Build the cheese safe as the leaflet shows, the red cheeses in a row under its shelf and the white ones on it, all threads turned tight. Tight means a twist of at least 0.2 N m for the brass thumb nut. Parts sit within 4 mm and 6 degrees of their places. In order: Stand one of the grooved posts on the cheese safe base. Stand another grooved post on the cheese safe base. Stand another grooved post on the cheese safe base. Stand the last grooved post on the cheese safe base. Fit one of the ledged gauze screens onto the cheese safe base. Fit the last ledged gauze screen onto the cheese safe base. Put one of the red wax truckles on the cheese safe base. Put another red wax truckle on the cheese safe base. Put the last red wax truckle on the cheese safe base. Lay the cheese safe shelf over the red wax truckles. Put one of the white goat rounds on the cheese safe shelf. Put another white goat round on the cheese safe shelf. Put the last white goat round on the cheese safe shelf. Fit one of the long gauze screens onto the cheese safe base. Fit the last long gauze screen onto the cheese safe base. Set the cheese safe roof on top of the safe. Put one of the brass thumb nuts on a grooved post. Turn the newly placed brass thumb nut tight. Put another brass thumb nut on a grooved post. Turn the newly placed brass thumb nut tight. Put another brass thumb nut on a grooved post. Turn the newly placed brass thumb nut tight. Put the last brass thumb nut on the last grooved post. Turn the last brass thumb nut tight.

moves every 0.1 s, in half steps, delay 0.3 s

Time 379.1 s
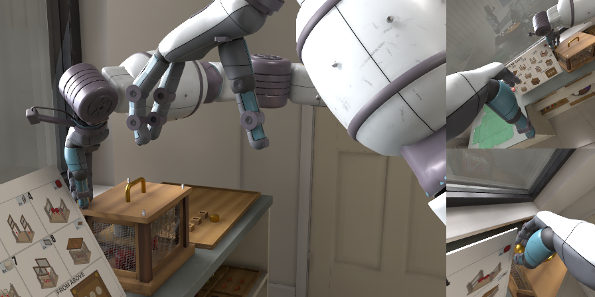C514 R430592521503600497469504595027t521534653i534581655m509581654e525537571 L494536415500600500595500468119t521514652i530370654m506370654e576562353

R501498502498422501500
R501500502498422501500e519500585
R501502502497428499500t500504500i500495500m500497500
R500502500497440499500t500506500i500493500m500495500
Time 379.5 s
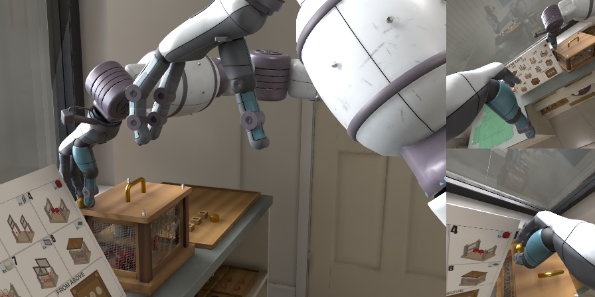C514 R430591521504600499423504563027t521534653i534582655m509582654e528534592 L494536415500600500595500468119t521514652i530370654m506370654e576562353

R500506500498456501500i499493499
R498504501496476502500t500502500i499497499m500495500
R498502501497500499500i499497499m499500500
R500502500497526499500t500506498i500496499m500499499e495488483
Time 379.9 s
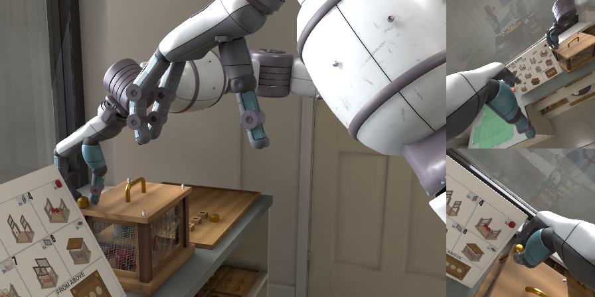C514 R430592521505600501402504519020t521538654i534578655m509579654e531537604 L494536415500600500595500468119t521514652i530370654m506370654e576562353

R501502497500546500500t501510497i499494499m500498499
R499502498500564500500t502511497m500496499
R499500498502574499500i499494498
R499500498502576499500m500496498e481494417
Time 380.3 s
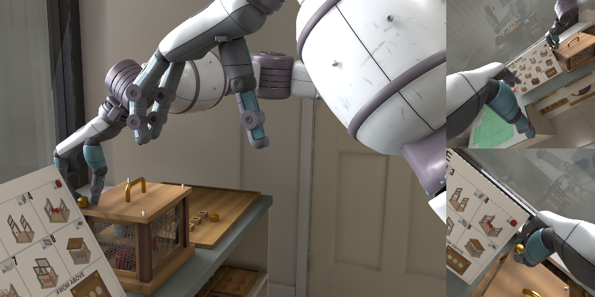C514 R430592521505600499403505525019t521538653i534576655m509578654e530535601 L494536415500600500595500468119t521514652i530370654m506370654e576562353

R499502498502578499500
R500500500502578499500
R499500498504574498500
R499500498504562498500e494504412
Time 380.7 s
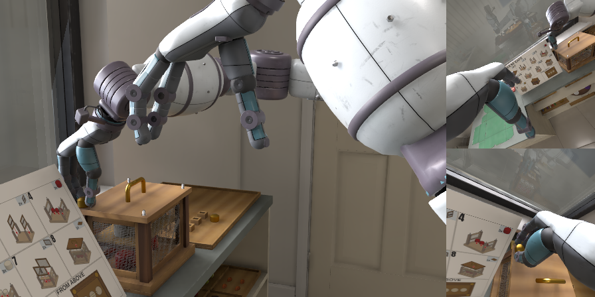C514 R430592521504600497425505566017t521539653i534576655m509577654e527535590 L494536415500600500595500468119t521514652i530370654m506370654e576562353

R501500497502544499500t501506498i499497499m500498499
R502498499503522501500t500501500i500499500m500499500
R501496502502500499500t500499500i500501500m500501500
R500496500500476500500
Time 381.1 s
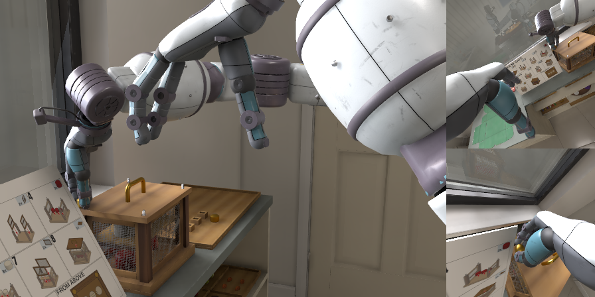C514 R430592521503600496468505595017t521539653i534575655m509577654e525537572 L494536415500600500595500468119t521514652i530370654m506370654e576562353

R500496500500454500500t500499500i500501500m500501500
R501496502500436500500i500501500m500501500e507486581
R501498502500428500500t500496500i500503500m500504500
R501498502498424501500t500497500
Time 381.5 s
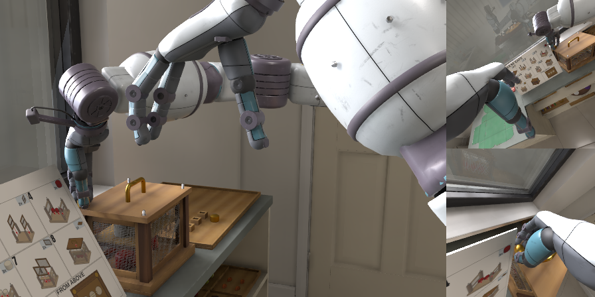C514 R430592521503600497470504595020t520537653i535577655m509578654e525537570 L494536415500600500595500468119t521514652i530370654m506370654e576562353

R501500502498422501500i500504500m500502500e518496592
R499500503497422499500t501500500
R500500500497428499500t501505500i499496500m500498500
R500506500496440500500t501506500i499494500m500496500e516516560
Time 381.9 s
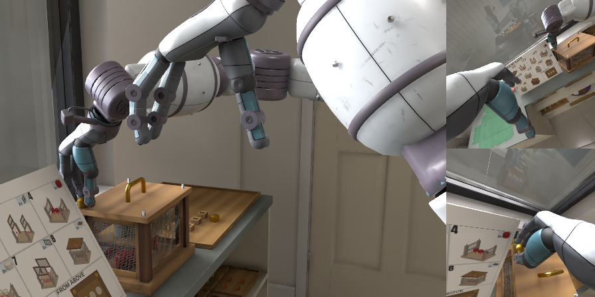C514 R430591521504600499423504563027t520534653i534580655m509582654e528534592 L494536415500600500595500468119t521514652i530370654m506370654e576562353

R500506500496456502500t501506500i499494500m500496500
R499502503498476501500t500502500i500494500m500496501
R498500501498500501500t500500499i500499499m500499500
R499502498497526499500t500505499i500497499
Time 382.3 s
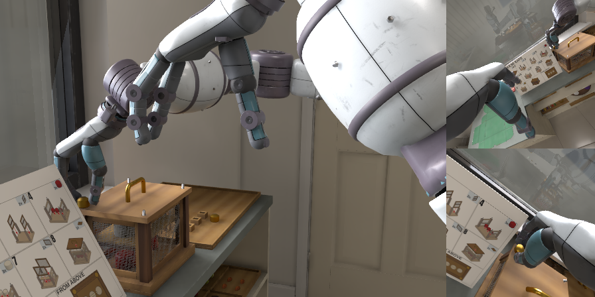C514 R430592521505600501402504519020t521538653i534577655m509580654e531537604 L494536415500600500595500468119t521514652i530370654m506370654e576563353

R501502497499546498500t501509497i499496498m499499498
R500500500500562500500t501512497i499495498m499497498e484486444
R499500498503574501500
R499498498502578499500t502509498m500496499
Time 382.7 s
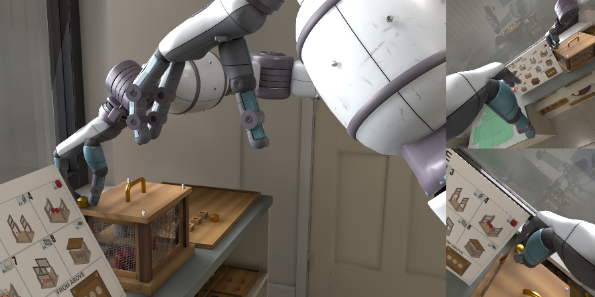C514 R430592521505600500402504521020t521537653i534576655m509578655e530537603 L494536415500600500595500468119t521514652i530370654m506370654e576562353

R499498498502578499500i499494499e482498408
R500498500502578499500
R500498500504574500500
R500498500504562498500
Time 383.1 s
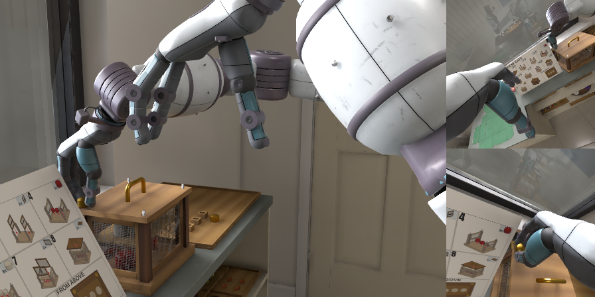C514 R430592521504600497425505566017t520540653i534576654m509578654e527536590 L494536415500600500595500468119t521514652i530370654m506370654e576562353

R501498497502544499500t502505499i499497499m500498499e497502434
R502498499502524499500t500501500i500499500m500499500
R501496502t500499500i500501500m500501500
hold
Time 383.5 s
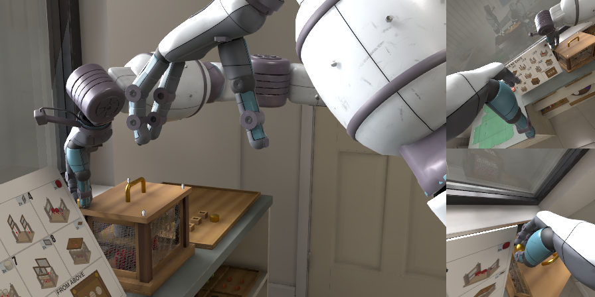C514 R430592521503600497468504595017t520539653i534576655m509578654e525537572 L494536415500600500595500468119t521514652i530370654m506370654e576562353

Rt500499500i500501500m500501500
Ri500501500m500502500
Rt500497500i500504500m500504500
Rm500503500
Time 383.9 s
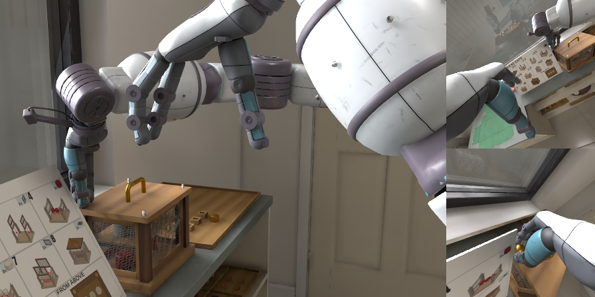C514 R430592521503600497478504597021t520537653i534577655m509579654e525537567 L494536415500600500595500468119t521514652i530370654m506370654e576562353

Rm500501500
Rt501499500i499502500
R500498500500486500500
R500496500500466500500
R499496503498446501500t501500500
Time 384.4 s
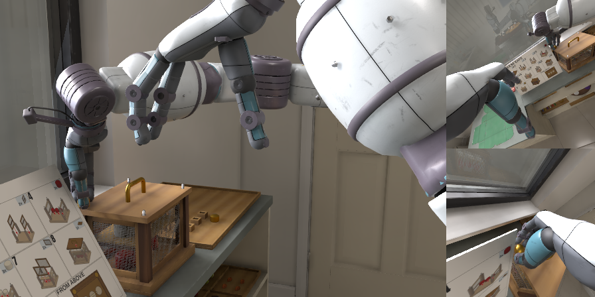C514 R430592521503600497478503597027t520534653i534581655m509582654e525537567 L494536415500600500595500468119t521514652i530370654m506370654e576562353

R499498503498432501500e508488588
R501500502498426501500
R501500502498424501500e515492591
R500498500498422501500
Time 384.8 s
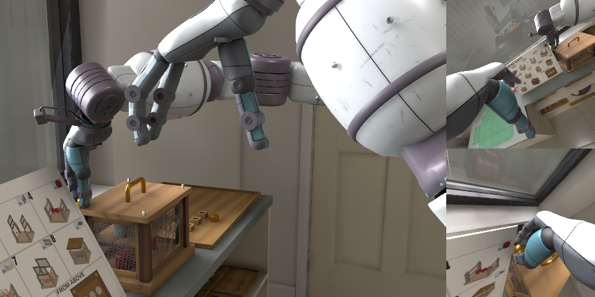C514 R430591521504600498451504587027t521534653i533582655m509582654e525535580 L494536415500600500595500468119t521514652i530370654m506370654e576563353

R500498500498422501500t500501500i500497499
R500504500497432499500t500504500i500494499m500497500e520512570
R499506503497444499500t500505500i500494499m500496500
R498504501498464501500m500496500
